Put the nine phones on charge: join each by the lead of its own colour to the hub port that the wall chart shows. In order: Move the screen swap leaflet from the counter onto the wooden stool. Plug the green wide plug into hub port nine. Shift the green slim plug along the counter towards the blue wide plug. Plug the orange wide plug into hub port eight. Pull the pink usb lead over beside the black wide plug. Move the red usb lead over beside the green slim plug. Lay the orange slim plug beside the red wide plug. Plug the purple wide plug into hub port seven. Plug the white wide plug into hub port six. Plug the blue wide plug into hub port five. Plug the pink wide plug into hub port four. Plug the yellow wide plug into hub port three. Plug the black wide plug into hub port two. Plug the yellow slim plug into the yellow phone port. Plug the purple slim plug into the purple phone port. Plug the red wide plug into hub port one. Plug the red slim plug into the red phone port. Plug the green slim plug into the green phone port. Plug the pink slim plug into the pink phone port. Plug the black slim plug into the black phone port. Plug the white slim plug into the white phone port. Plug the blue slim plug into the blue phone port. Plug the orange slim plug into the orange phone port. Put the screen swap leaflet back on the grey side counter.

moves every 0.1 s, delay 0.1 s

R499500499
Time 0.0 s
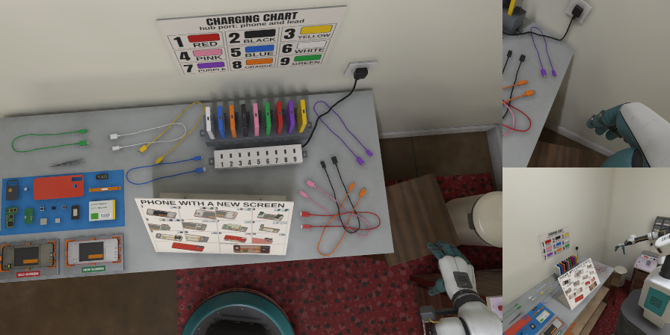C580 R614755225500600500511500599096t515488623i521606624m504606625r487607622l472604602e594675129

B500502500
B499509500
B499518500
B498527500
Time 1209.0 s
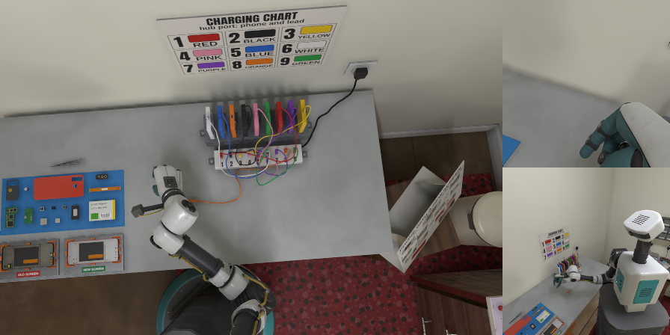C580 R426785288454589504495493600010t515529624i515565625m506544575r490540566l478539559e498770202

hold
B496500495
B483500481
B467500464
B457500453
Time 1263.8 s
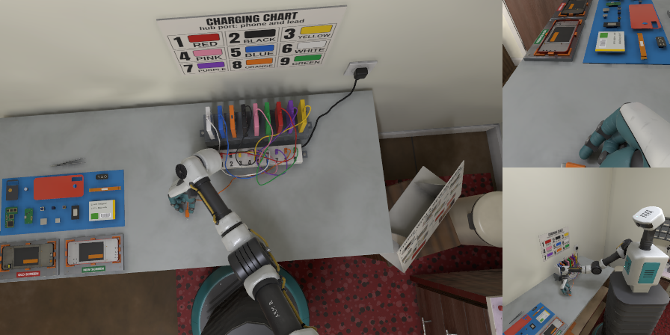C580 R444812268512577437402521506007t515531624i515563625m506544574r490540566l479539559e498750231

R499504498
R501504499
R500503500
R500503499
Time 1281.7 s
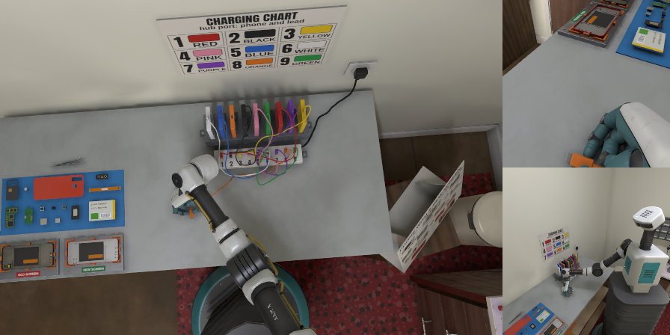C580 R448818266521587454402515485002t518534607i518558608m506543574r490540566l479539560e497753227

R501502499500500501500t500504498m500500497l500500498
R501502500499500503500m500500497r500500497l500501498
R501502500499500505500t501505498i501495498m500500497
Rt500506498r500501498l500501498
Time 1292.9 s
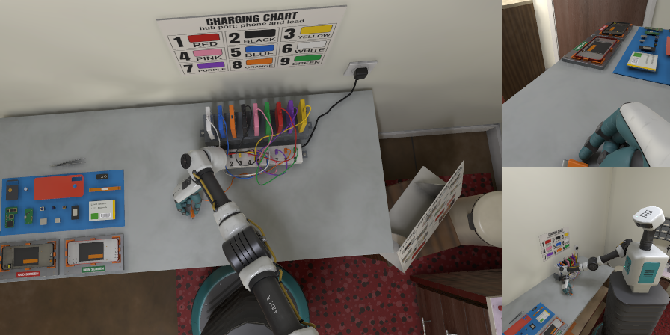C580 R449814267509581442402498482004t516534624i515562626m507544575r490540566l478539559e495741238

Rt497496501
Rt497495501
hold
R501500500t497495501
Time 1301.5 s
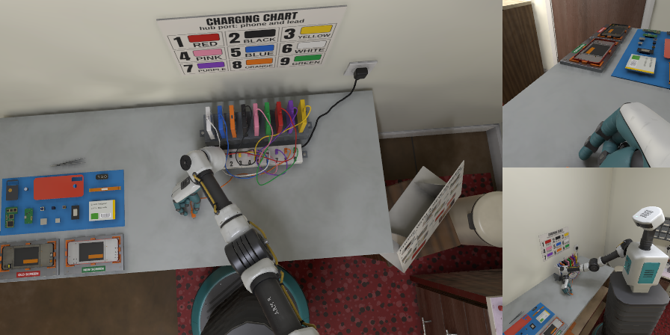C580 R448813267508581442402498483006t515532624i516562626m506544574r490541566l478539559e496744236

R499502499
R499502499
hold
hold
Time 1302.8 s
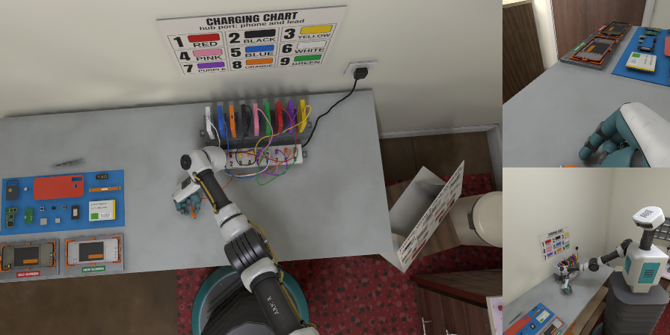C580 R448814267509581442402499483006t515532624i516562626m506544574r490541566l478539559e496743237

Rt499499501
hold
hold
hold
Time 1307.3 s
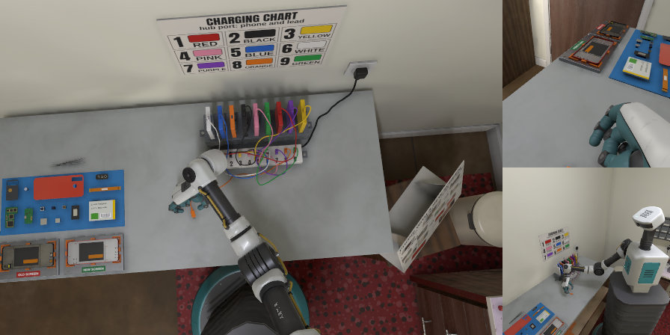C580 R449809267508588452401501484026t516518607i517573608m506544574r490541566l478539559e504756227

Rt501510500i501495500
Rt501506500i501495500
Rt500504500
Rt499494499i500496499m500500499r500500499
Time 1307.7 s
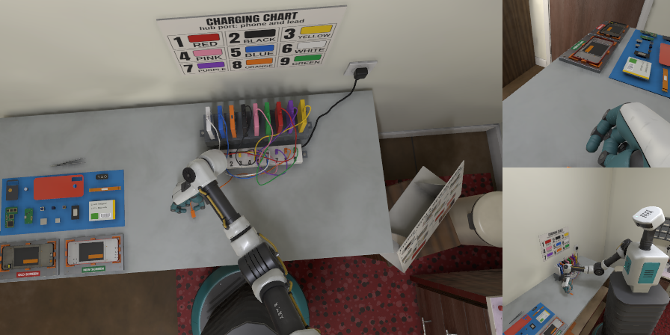C580 R449809267508588452401501484010t518529607i518565608m506544574r490541566l478539559e504756227

Rt500496500i500499500m501500500r499500500
Rt500499500i500499500
Rt501505499i501497499m500500499r500500499l501500499
Rt501505500i500501500m499500500r501500500l501500500
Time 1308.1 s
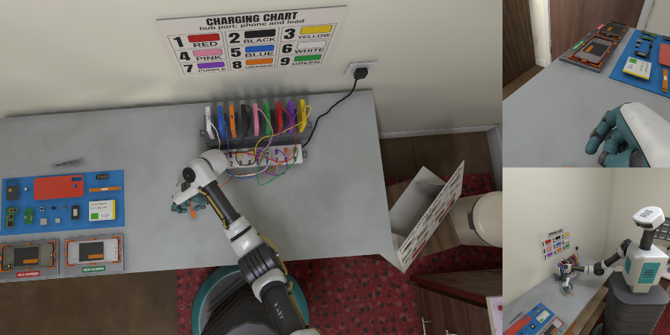C580 R449809267508588452401501484011t517528606i518562607m507544574r490540566l478539559e504756227

Rt500502499i500499499
Rt500501501i499502501m500500501r500500501
hold
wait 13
R500502499
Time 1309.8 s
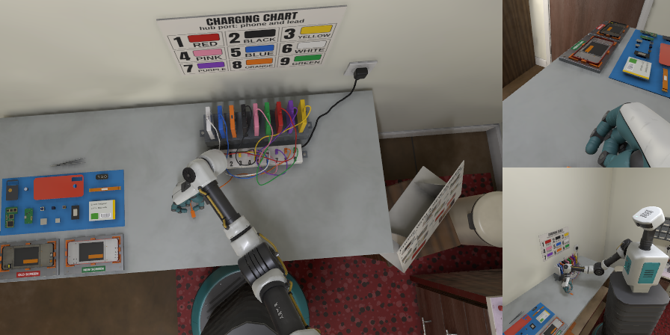C580 R449809267508588452401501484008t518530607i518564608m506544574r490540566l479539559e504756227

R500503499501499500500
R500503498
R499502498
R500503498
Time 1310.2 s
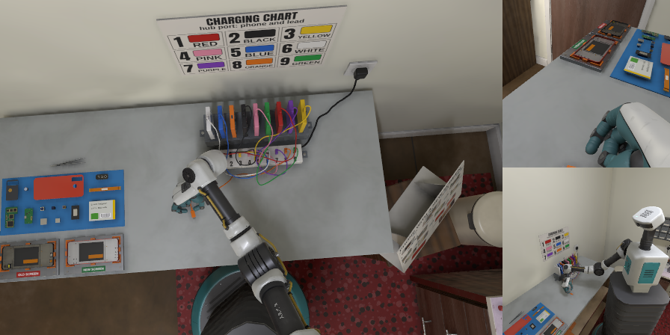C580 R449810267509588453402501483008t518530607i518564608m506544574r490540566l479539559e504756227

R500503499501499501500
R500503499
R500503499
R500504499
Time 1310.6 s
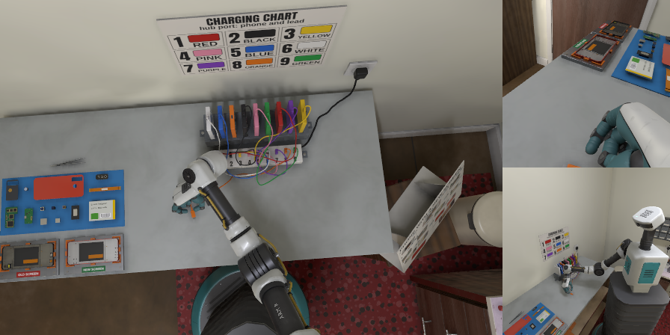C580 R449811267509588454402500482008t518530607i518564608m506544574r490540566l479539559e504756227

R500504498501499500500
R500504498
R500504498
R500504499501499500500
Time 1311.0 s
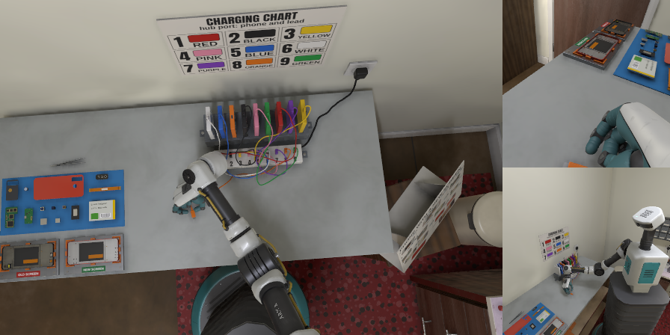C580 R450812267509589455402500481008t518530607i518564608m506544574r490540566l479539559e503756227

R500504499
R500505499
R500505498501499500500
hold
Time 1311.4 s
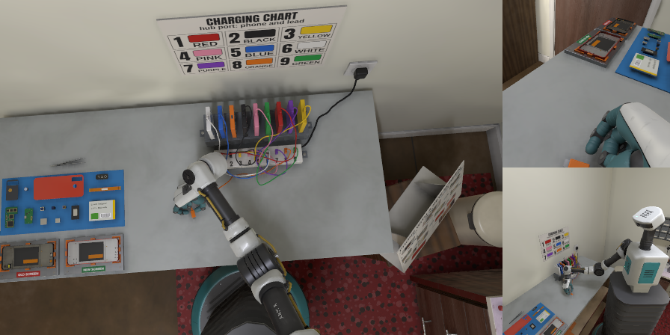C580 R450814267509589455402500480008t518530607i518564608m506544574r490540566l479539559e503756227

hold
hold
R500505497499496503500
R500510496498492506500
R500511497498493504500
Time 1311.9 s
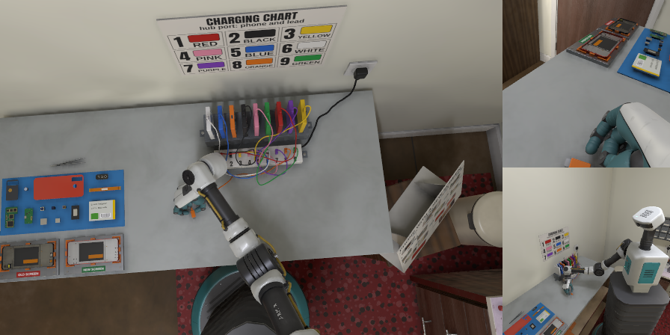C580 R450815266509589456403499477008t518530607i518564608m506544574r490540566l479539559e503756227

R499508498
R499506499
R499504499
R499503499
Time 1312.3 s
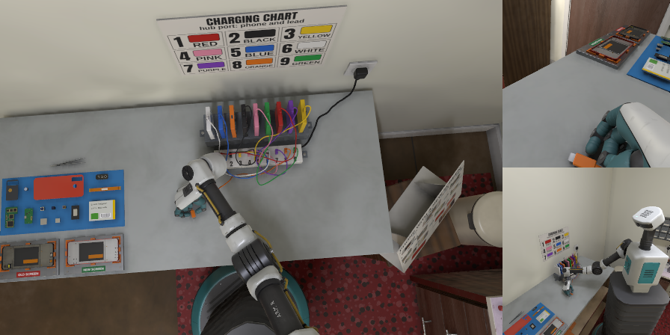C580 R450818265509589455404495471008t518530607i518564608m506544574r490540566l479539559e500752230

hold
R500502499
Rt500505500i501495500
hold
Rt499505500i500495500
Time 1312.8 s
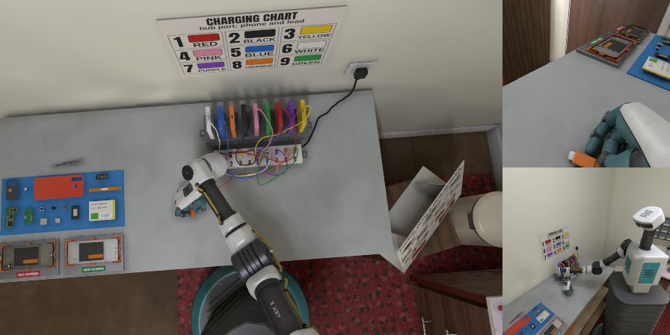C580 R450819265509589455404495471005t518532606i518561608m506544574r490540566l479539559e500752230

Rt499502500i500494500
Rt499500499i500497498r500500499
Rt500503497i502494496m500500497r500500497l500500498
R500502499t501507496i502492494
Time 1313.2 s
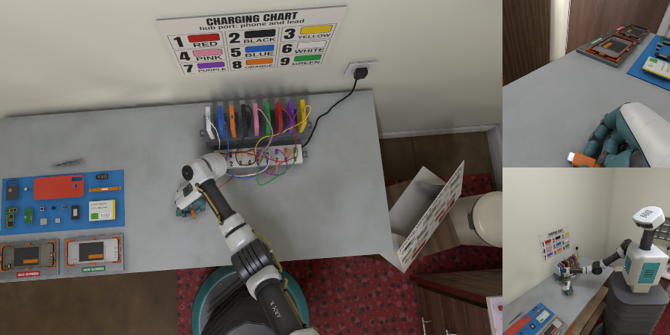C580 R450819265509589455404495471002t518534606i518558608m506544574r490540566l479539559e500752230

Rt500504498i501495497m500500497r500500497l500500497
Rt500503499i500496499m500500497r500500497
Rm500500497r500500497l501500498
Rm500500497r500500497l501501498
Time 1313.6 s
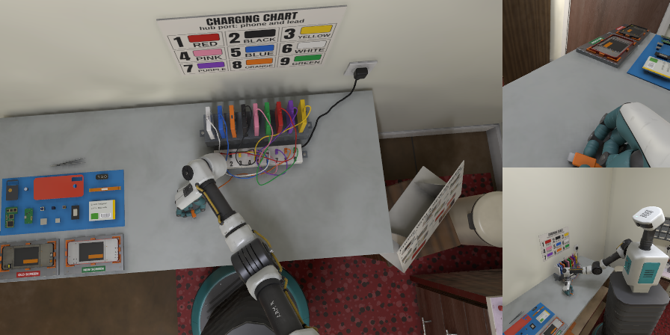C580 R450819265509589455404495471001t518534605i519558608m506544569r490540562l479539556e499752230

Rm500500497r500500497l500501498
Rt500504498i501495497m500500497l500500498
Rt500505498i501494497m500500497r500501497l500500498
Rm500500497l500501498
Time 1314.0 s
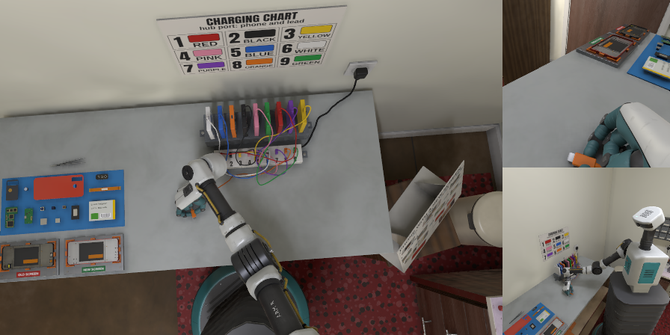C580 R450819265509589455404495471001t518535605i518558608m506544566r491540559l479540554e499752230

Rt500503499i501496498m500501498
Rr499501499l500501499
Rt500505498i501494497m500501499
R499496499r499501499
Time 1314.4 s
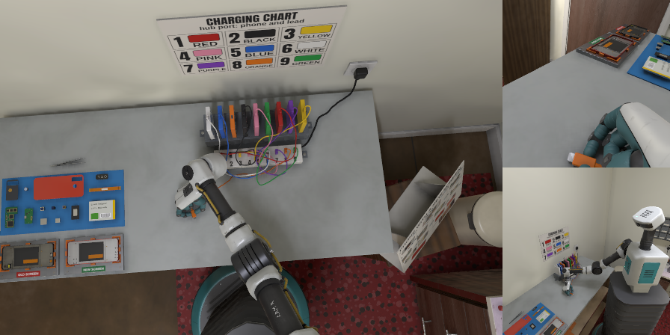C580 R450819265509589455404495471002t518535605i519558608m506545563r490542557l478541552e499752230

R499489499t500506498i501493497r500501499
R500481499t500504499i501496498l500500499
R500476499500501501500r500501499
R501476501500507505500
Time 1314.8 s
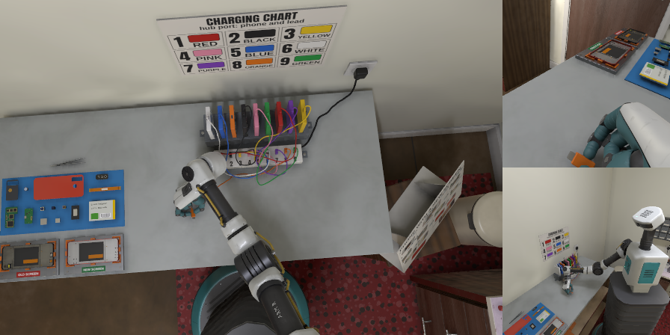C580 R450813265508589455404495471001t518534607i519556607m506545563r490542556l478542551e501754229

R503479503499514509500t501505497
R506479506500522510500
R508476509501529509500t501506496i501496498
R511473510501533506500t501507496i501495498
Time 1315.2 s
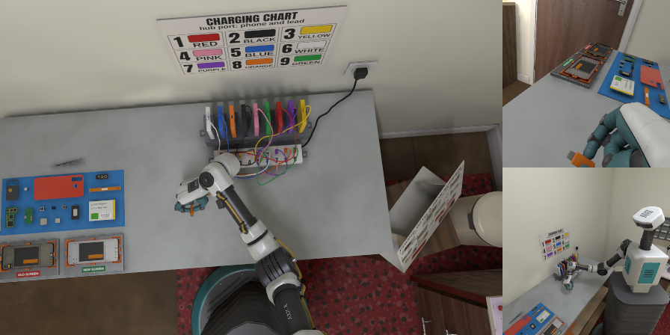C580 R450803268488589456401484495001t518534606i519556607m506545563r490543556l478542551e515761224

R513473510501535503500t501509495i501494497
R515474511500536501500i501493496
R517475511500536500500t501511494i501492496
R520476511499536500500
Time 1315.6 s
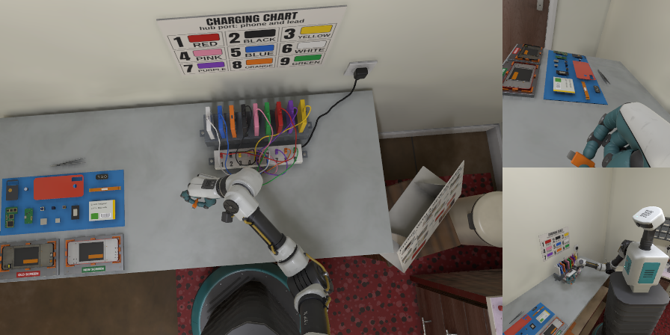C580 R456792273465589470412480543001t519534606i519556607m506545563r490543556l478542551e536767215

R521477510498534500500
R520481509495530498500
R516485508494525497500
R512491506494518497500
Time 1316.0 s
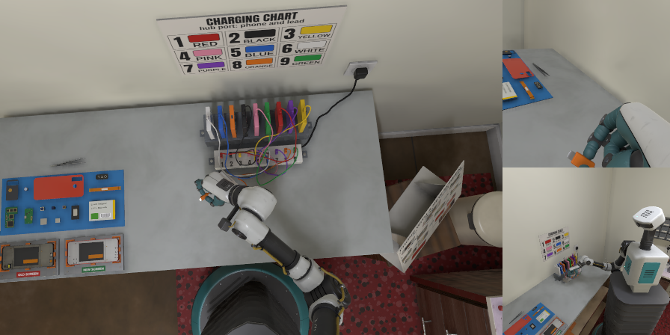C580 R464782277456588484440484578001t518534607i519556607m506545563r490543556l478542551e547768206

R508495504495512497500
R504498502497506498500t501509494i501494497
R500500500499502499500t500506496i500497499
Rt500505497i500498500
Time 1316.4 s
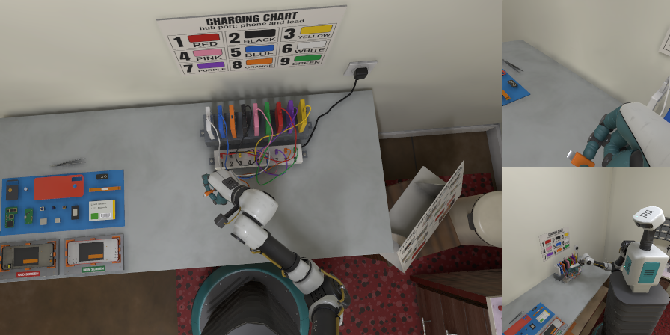C580 R467780279456589486452491587001t518534607i519556607m506545563r490543556l478542551e548768206

hold
Rt501505497
B503506496
B509517488
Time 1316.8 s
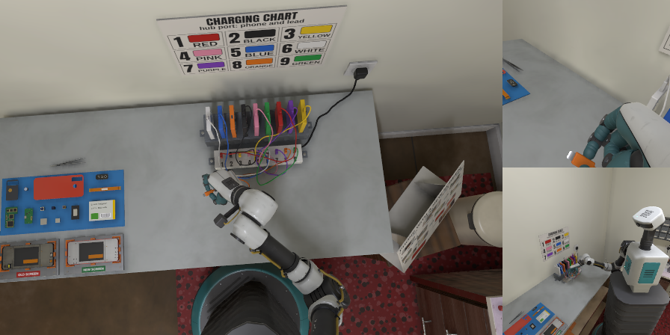C580 R467780279456589486453491588001t518534606i519556608m506545563r490543556l478542551e546768205

B517530479
B523541471
R496501500 B527548466
B528549465
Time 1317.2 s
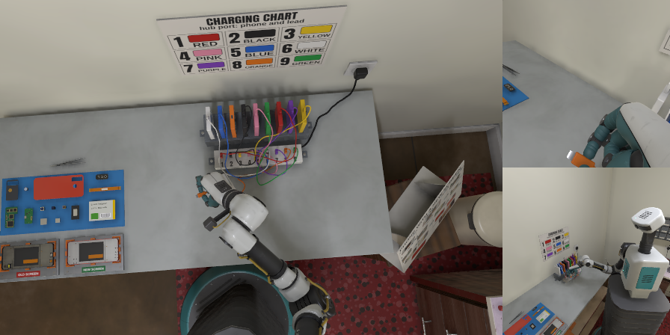C580 R460780278456589489459491591001t518534606i519556608m506545563r490543556l478542551e536768200

B527545467
B522537473
B515527480
B508514490
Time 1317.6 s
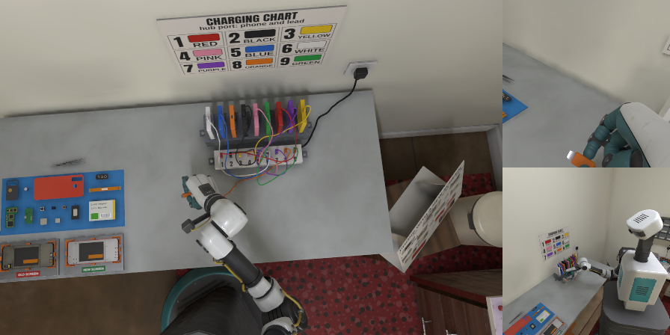C580 R450780278455589493468491594001t518534606i519556608m506545563r490543556l478542551e517768192

hold
hold
hold
hold
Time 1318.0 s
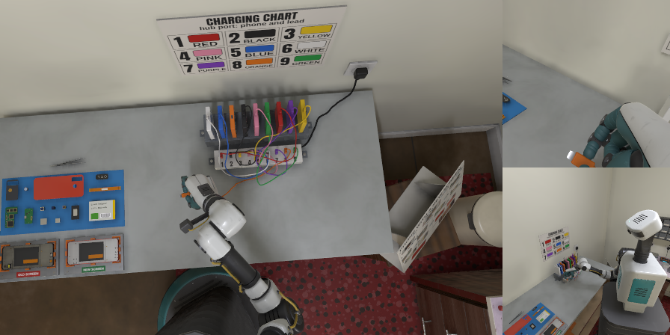C580 R451780278455589493468491594001t518534606i519556608m506545563r490543556l478542551e516768192

hold
hold
hold
R499502499501500500500
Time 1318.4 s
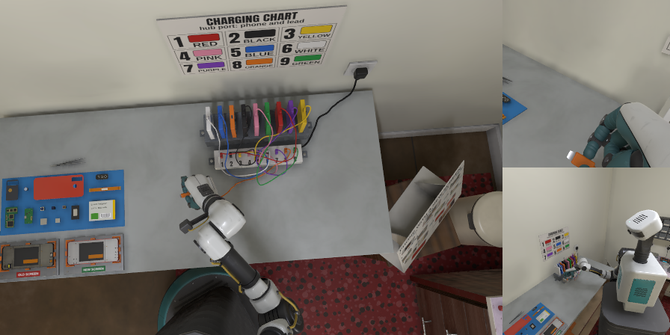C580 R450780278455589493468491594001t518534606i519556608m506545563r490543556l478542551e516768192

R499506499506500501500
R500513499510499502500
R501531500509499501500
R501548500504500499500
